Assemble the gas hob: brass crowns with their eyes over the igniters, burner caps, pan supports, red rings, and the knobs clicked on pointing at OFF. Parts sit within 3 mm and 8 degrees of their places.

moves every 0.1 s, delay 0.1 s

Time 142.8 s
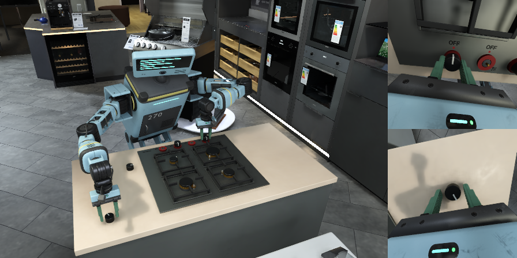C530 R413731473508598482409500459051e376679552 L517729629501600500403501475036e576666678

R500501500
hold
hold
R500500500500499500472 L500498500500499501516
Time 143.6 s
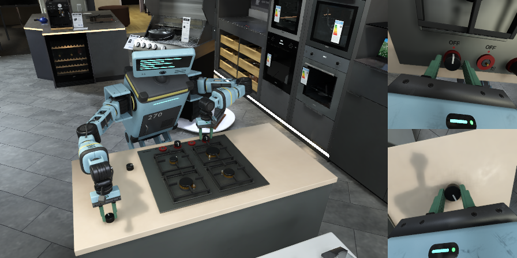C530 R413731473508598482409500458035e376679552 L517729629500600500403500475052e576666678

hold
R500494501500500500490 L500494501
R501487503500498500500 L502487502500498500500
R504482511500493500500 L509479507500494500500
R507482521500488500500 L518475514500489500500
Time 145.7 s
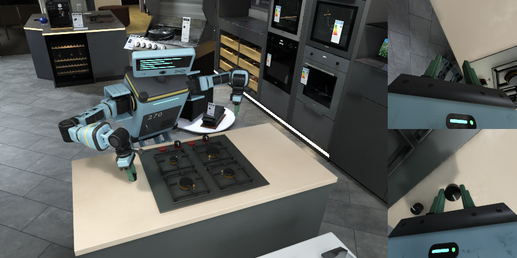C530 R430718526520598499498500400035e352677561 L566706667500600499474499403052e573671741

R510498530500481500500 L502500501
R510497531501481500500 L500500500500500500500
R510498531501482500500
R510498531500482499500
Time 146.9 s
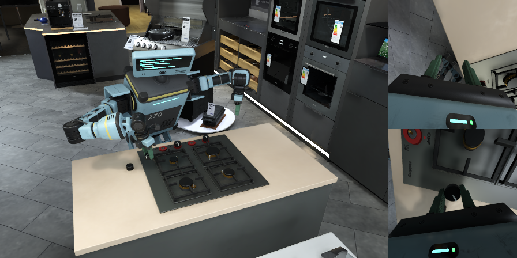C530 R443717567513598515575500433035e359677558 L567706668500600500476500403052e572671742

R510498531500482500500
R510499531500481500500
R509501531501481500500
R510499530501481500500
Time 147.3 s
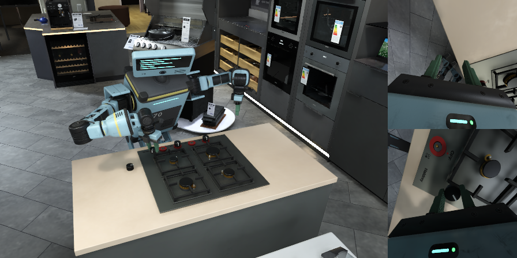C530 R447716580509598517590500457035e367676555 L567706668500600500476500403052e572671742

R510499531500481500500
R510500531500481500500
R510500531500482500500
R510500531501482500500e532496496
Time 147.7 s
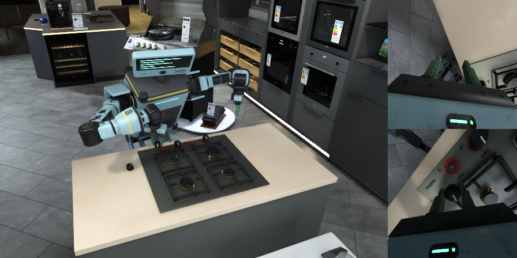C530 R451716594503598519599500484035e379676552 L567706668500600500476500403052e572671742

R509502528501483500500e529497497
R507505524500486500500e526503498
R504508515500491500500e518505500
R502509506500496500500
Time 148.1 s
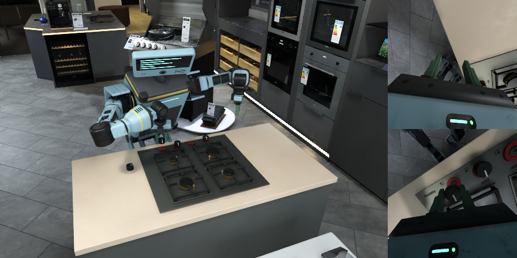C530 R455718605498598520600500507035e393676551 L567706668500600500476500403052e572671742

R500507501
R500504500
hold
hold
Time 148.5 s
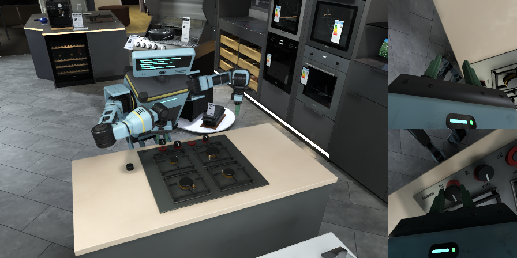C530 R455720606498598520600500509035e395678551 L567706668500600500476500403052e572671742

hold
R500504500
R500509500500499499500
R500512500
R500513499500499500500
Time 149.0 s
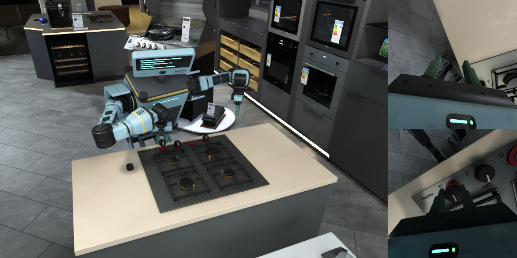C530 R455722606498598520600500510035e394679551 L567706668500600500476500403052e572671742

R500512499
R500510500
R500506500
R500503500
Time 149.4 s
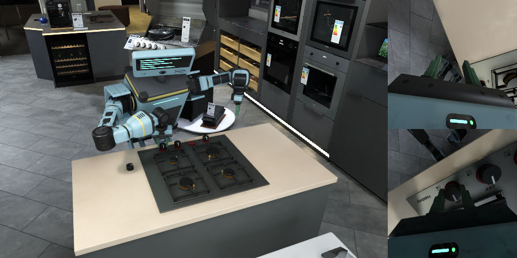C530 R455727606498598520599500511035e394682551 L567706668500600500476500403052e572671742

hold
hold
R500505500
R500509500
R500513500
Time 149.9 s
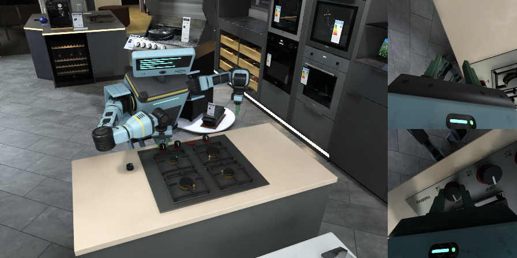C530 R455728606499598520599499511035e394682551 L567706668500600500476500403052e572671742

R499516500
R500516500
R500517500
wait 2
R500512500
R500507500
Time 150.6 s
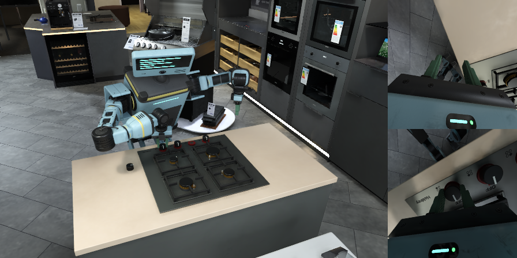C530 R455728606499598519599499511035e394683551 L566706668500600500476500403052e572671742

R500506500
hold
hold
R500503500
R500500500
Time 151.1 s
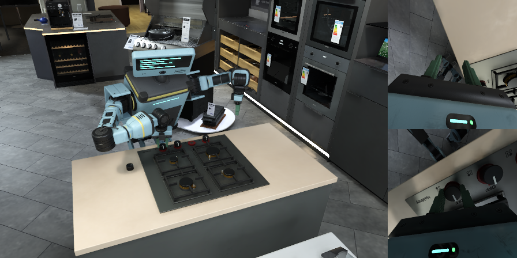C530 R455728606499598519599499511035e394683551 L567706668500600500476500403052e572671742

R500499500
hold
R500498500
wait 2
R500498500500500500516
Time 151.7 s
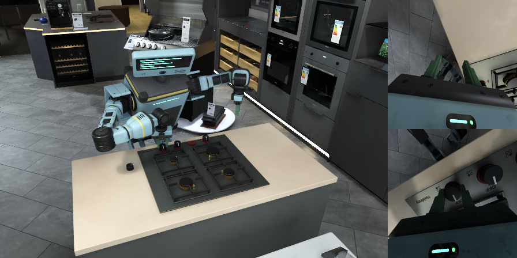C530 R455728606498598519599499511035e394683551 L567706668500600500476500403052e572671742

hold
hold
hold
R500498500
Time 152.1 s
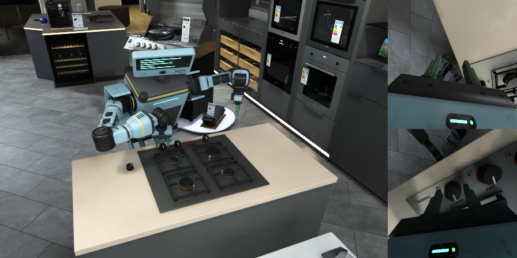C530 R455727606499598519599499511051e394683551 L567706668500600500476500403052e572671742

R500492500
R495485494500503500500
R487482485499507500503
R479485476497512500500e463486502
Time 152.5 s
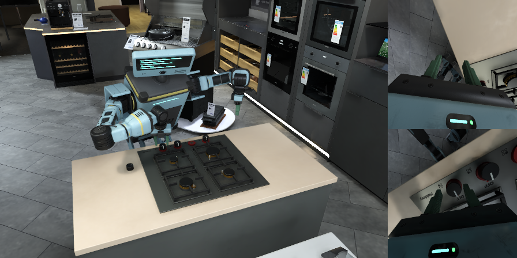C530 R454723604499598519600499508051e392681551 L567706668500600500476500403052e572671742

R472493468496515501500e453488506
R468499464495517501500
R467502462495518501500
R467502462495518501500
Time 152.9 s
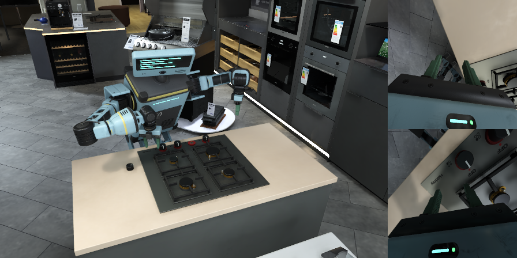C530 R441720590502599513599500484054e373676553 L567706668500600500476500403052e572671742

R467503462495517502500
R468504463495517502500
R468505463495517502500
R471504467496516502500
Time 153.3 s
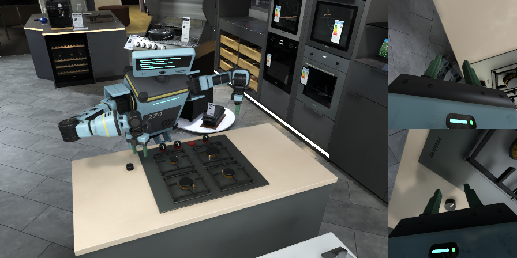C530 R427722574503600505591500459054e352676561 L567706668500600500476500403052e572671742

R477504474497513502500
R484503481497509502500
R490502488498505502500
R494501493499503501500
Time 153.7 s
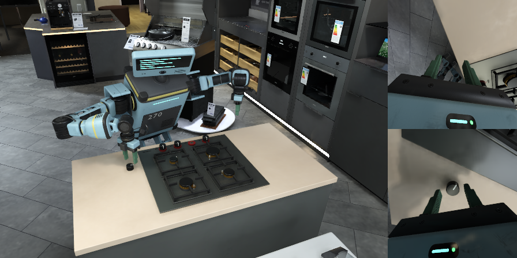C530 R418723563501600501583500444054e342676568 L567706668500600500476500403052e572671742

R497501496
hold
hold
hold
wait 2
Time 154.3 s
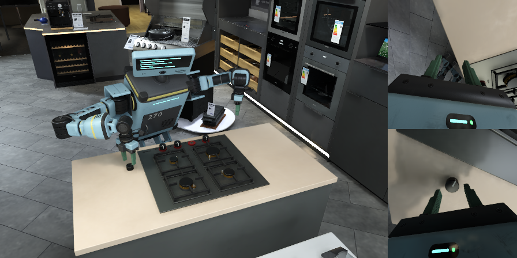C530 R417723562500600500582500443054e341676569 L567706668500600500476500403052e572671742

R501499501500501500500
hold
R500500500
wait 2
R500505500
R500510501
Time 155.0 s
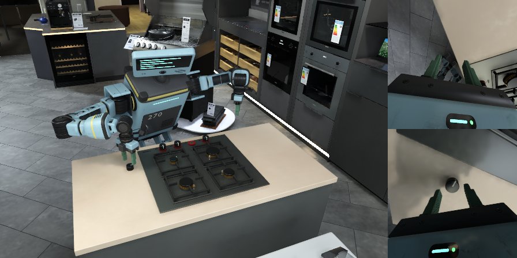C530 R417723562500600500581500442054e341676569 L567706668500600500476500403052e572671742

R500514501500499500500
R500517500
R500515500
R500510500
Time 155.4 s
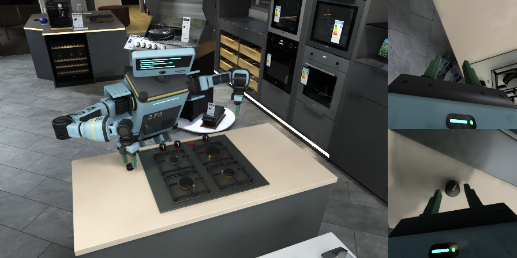C530 R417729562500600500582500443054e341678569 L567706668500600500476500403052e572671742

R500505500
R500503500
hold
hold
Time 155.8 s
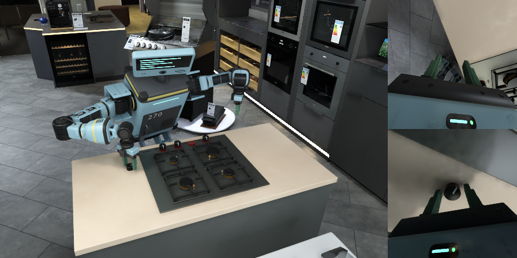C530 R417732562500600500582500443054e341679569 L567706668500600500476500403052e572671742

R500500500500500500469
hold
hold
hold
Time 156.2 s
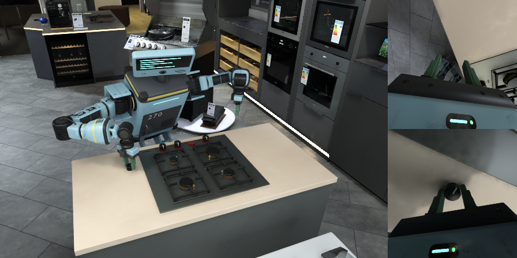C530 R417732562500600500582500442036e341679569 L567706668500600500476500403052e572671742

hold
hold
R500493500500500500490
R502486501500501500500
R509479507500505500500e508493493
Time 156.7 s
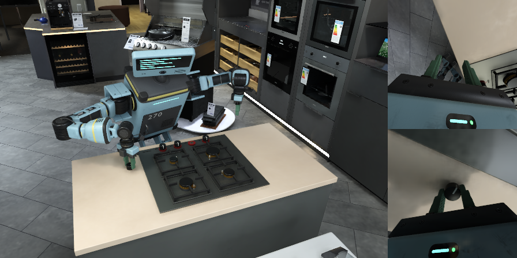C530 R417730562500600500582500442035e341678569 L567706668500600500476500403052e572671742

R518475513500510500500e519493486
R527480519500514500500e530496480
R533489524500517500500e536498477
R535494526500518500500e542496478
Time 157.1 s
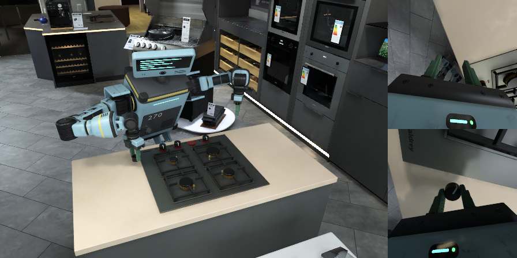C530 R426721568500600500571500430035e348676564 L567706668500600500476500403052e572671742

R536496527500519500500
R536497527500519500500
R535497526500518500500
R536495526500519500500
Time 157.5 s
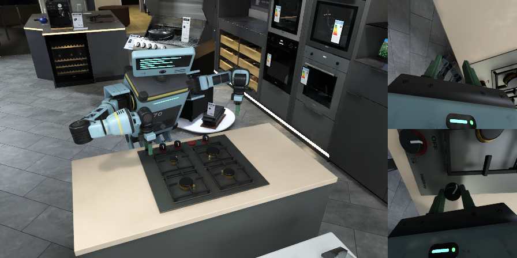C530 R442720580500600500549500413035e368675555 L567706668500600500476500403052e572670742

R536496526500519500500e552493491
R536497526500519499500e551493495
R535497526500519499500e550493499
R535497526500519500500e550494502
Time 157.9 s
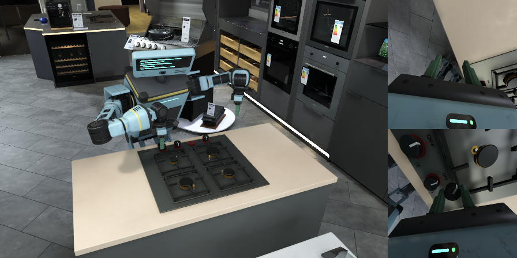C530 R457718591500600499523499403035e390673551 L567706668500600500476500403052e572671742

R535498526500519500500e549495505
R535499526500519499500e546494508
R535499526500519499500
R535499526500518500500
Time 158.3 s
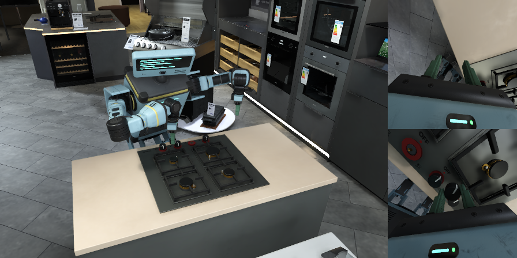C530 R473717603500600500494500400035e412670553 L567706668500600500476500403052e572671742

R535499526500518500500
R535499525500519499500
R534500525500518499500
R529503522500515500500
